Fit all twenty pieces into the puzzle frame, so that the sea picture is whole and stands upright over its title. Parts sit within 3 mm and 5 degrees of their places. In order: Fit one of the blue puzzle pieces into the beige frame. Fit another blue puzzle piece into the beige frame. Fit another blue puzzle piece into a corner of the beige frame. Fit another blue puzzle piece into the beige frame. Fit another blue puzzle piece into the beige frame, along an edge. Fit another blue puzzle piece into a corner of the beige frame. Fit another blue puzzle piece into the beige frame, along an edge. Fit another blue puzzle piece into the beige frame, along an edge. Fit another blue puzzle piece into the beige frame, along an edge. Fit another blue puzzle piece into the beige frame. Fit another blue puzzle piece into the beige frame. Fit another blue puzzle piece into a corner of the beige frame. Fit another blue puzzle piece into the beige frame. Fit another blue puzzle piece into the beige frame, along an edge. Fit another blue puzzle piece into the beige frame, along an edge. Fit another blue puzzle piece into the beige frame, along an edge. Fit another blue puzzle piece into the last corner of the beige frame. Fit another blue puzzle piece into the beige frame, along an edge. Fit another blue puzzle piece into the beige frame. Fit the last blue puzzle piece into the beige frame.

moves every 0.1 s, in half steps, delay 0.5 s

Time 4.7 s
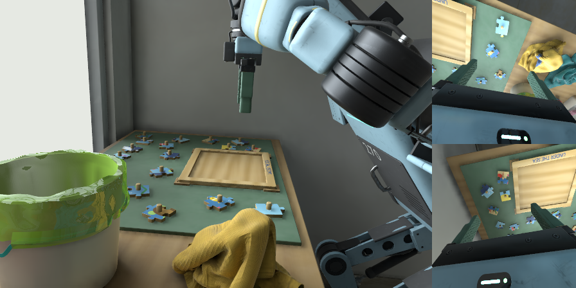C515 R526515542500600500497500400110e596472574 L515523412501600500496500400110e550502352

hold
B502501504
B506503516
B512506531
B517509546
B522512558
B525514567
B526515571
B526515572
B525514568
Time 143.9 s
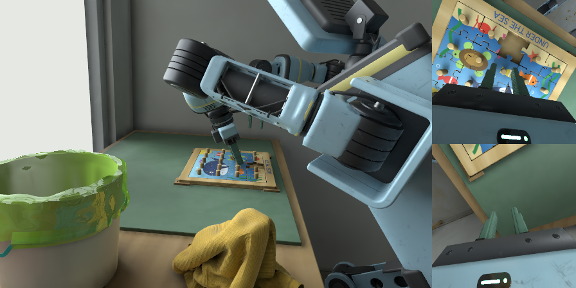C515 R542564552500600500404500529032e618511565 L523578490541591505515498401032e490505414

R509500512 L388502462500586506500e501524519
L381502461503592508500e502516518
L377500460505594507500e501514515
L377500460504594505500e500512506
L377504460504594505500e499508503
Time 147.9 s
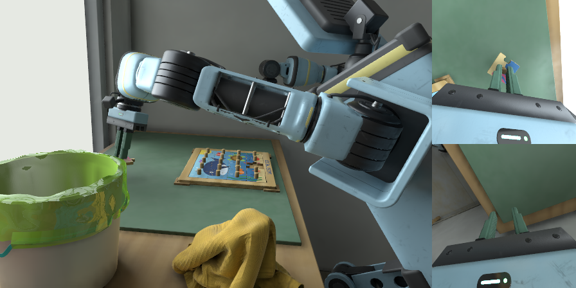C515 R554564568500600500404500529032e630514568 L441569462485597481418499558010e485510404

L626502535501464497500e517486534
L626502535501464497500e521484539
L625500533499466498500e525484544
L625500533499466498500
L623500533500466500500
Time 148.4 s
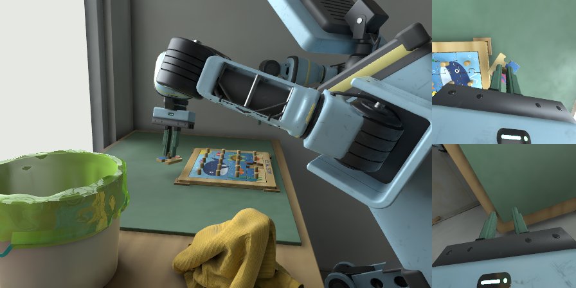C515 R554564568500600500404500529032e630514568 L474569471492597477405499530010e488505408

L623502533502466499500
L611502529501470497500e534488547
L594502525499474498500e533492543
L565508519500482500500e524496530
L534516511502490499500
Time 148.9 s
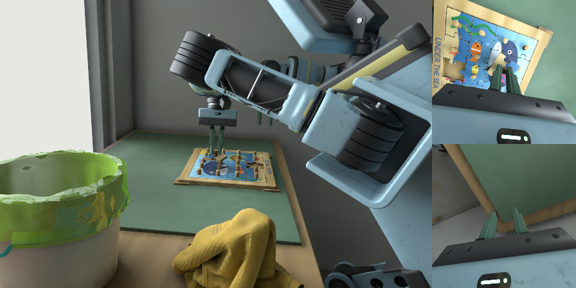C515 R554564568500600500404500529032e630514568 L507569480500597475400500498010e493501419

L512518504
L504518500499498498500
L500512500
L498504501500500500500
hold
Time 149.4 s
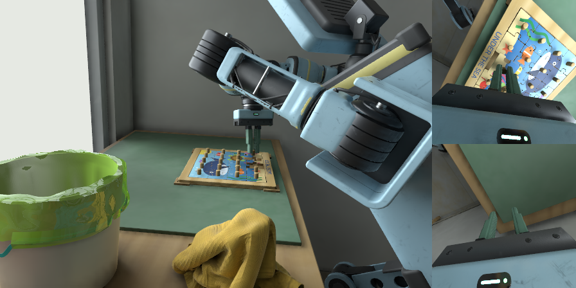C515 R554564568500600500404500529032e630514568 L534570488506597476404499473010e502499431

hold
L500506500
L500512500498500501500
L499516498
L500518500
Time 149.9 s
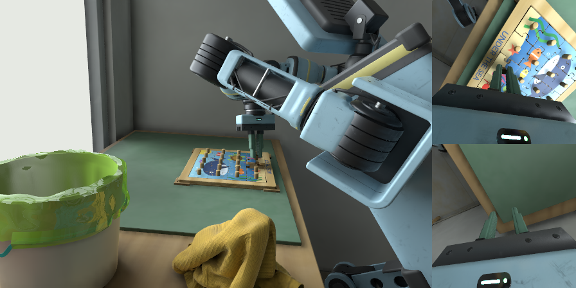C515 R554564568500600500404500529032e630514568 L535573488507597477404500471010e502501432

L500516500
L500512500
L500508500
hold
L500500500
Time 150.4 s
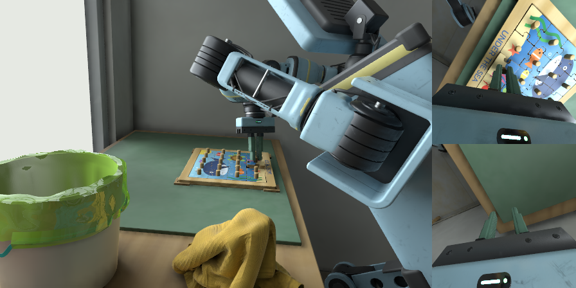C515 R554564568500600500404500529032e630514568 L535576488507597476404499471010e502502433

hold
L500500500500500500522
hold
hold
hold
L500496500
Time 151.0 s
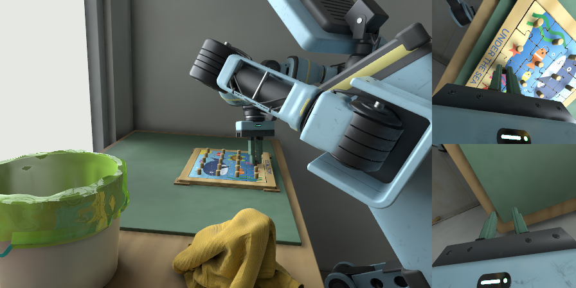C515 R554564568500600500404500529032e630514568 L535578488507597476404499471010e501504433

L500482500
L502464499
L510450498e509470495
L523440500e513464495
L551424500e525458504
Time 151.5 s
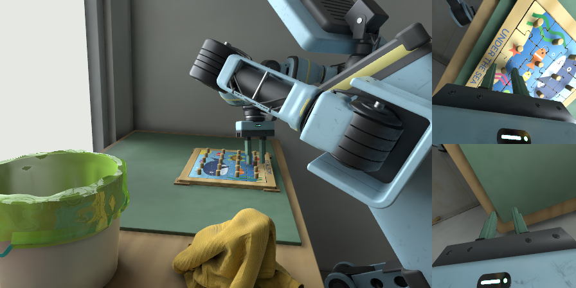C515 R554564568500600500404500529032e630514568 L535578488507597476404499471032e501504433

L577414499e531466514
L587414500e534476522
L584426501
L566446499e529488521
L540470500e512506515
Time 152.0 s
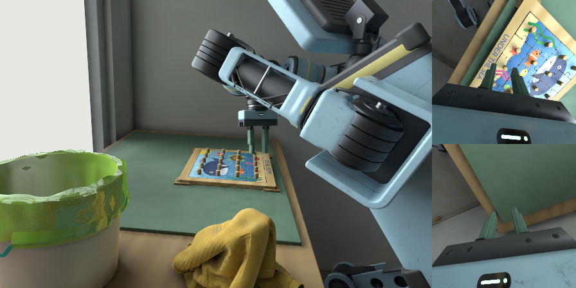C515 R554564568500600500404500529032e630514568 L538568488507597476404500471032e503498432

L517486500e503510509
L504496500
hold
hold
hold
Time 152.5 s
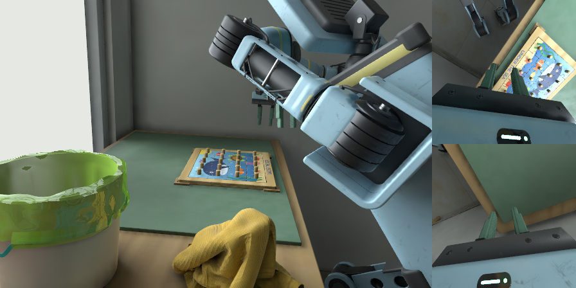C515 R554564568500600500404500529032e630514568 L558548488506597476404499471032e512491437

hold
hold
hold
hold
hold
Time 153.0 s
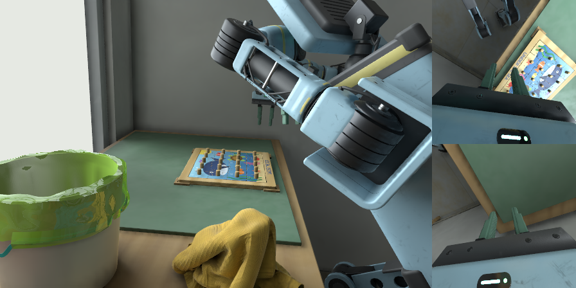C515 R554564568500600500404500529032e630514568 L560546488507597476404499471032e512492439

hold
hold
hold
hold
hold
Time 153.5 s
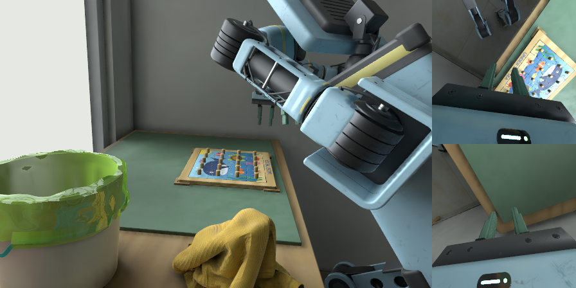C515 R554564568500600500404500529032e630514568 L560546488507597476404499471032e512492439

done
